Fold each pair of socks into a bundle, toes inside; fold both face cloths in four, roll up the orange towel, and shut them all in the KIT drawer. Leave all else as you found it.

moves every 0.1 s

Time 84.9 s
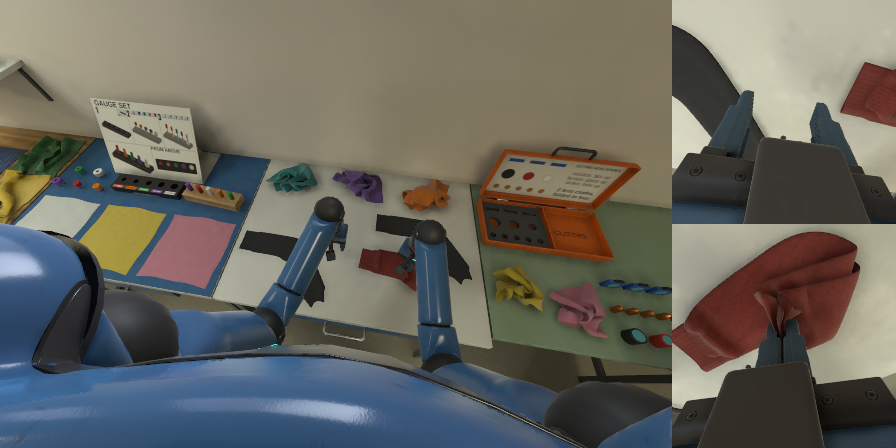C558 R559698331500600503582501443007e555651251 L495690347501600509599500483060e458650273 E510558

R493514508499491500500
R495513506499492501500
R496512504499493501500
R498508502499495500500
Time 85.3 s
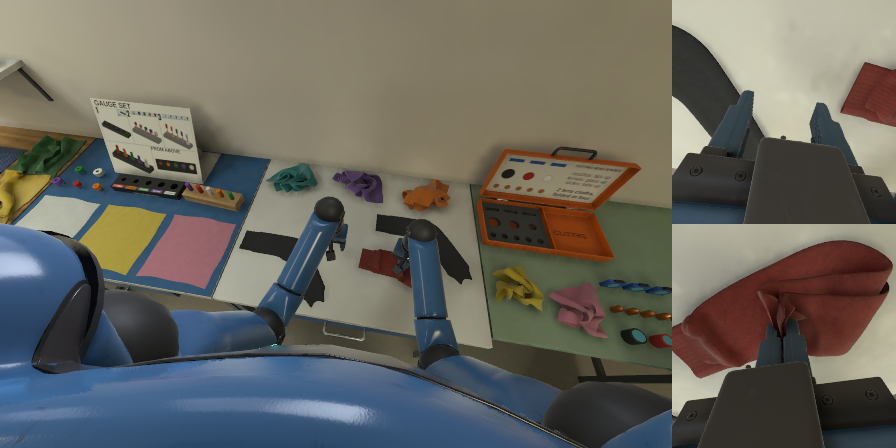C558 R555705334500600500589500455007e555650254 L495690347501600509599500483060e458650273 E510558

R499505501500497500500
hold
hold
hold
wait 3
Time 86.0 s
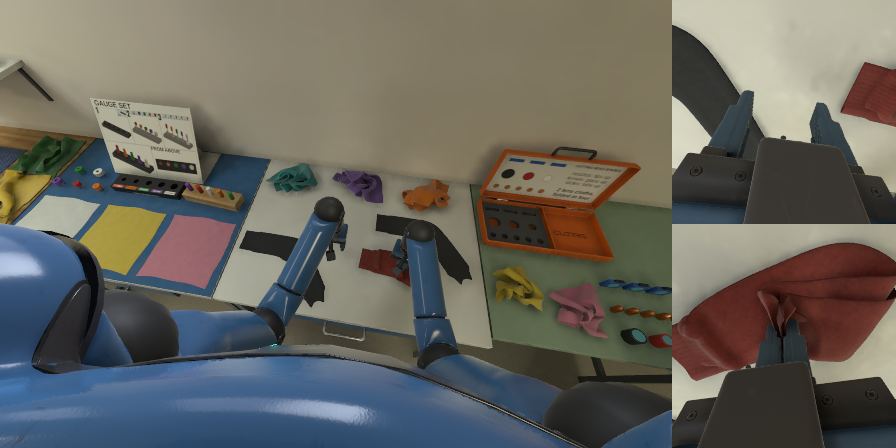C558 R555706335500600500591500458007e555650255 L495690347501600509599500483060e458650273 E510558

R500499500500500500505
R500498500500500500512
R500497500
R500497500500500500512
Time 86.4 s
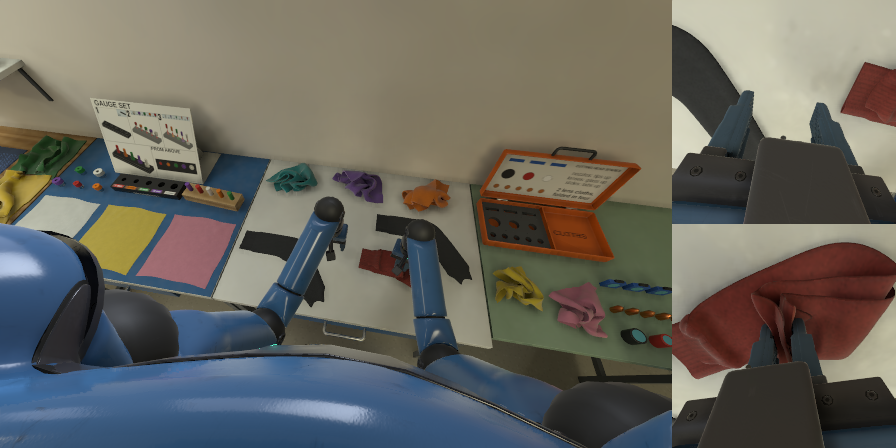C558 R555705335500600500591500458025e555650255 L495690347501600509599500483060e458650273 E510558

R500497500
hold
R500499500
R500499500
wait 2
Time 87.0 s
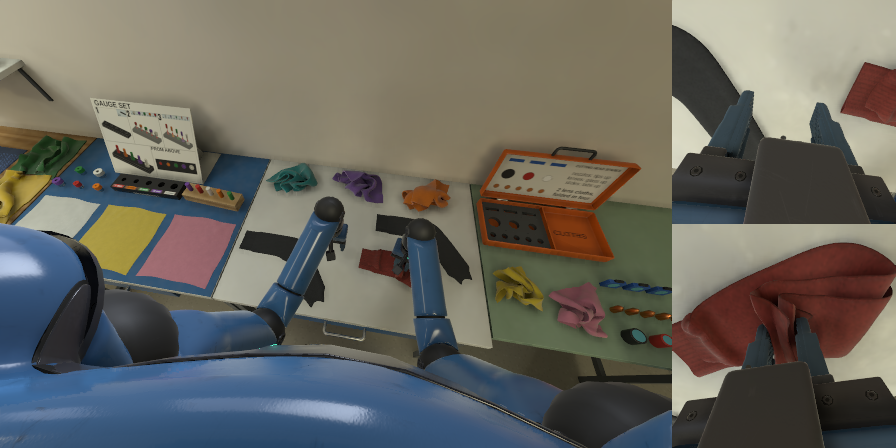C558 R555705335500600500591500457026e555650255 L495690347501600509599500483060e458650273 E510558

R500495500 L503500499
R500490500500500500503 L507501499499500500496
R501483499 L513502499498500500500
R502478498500500500507 L519502498498500501492
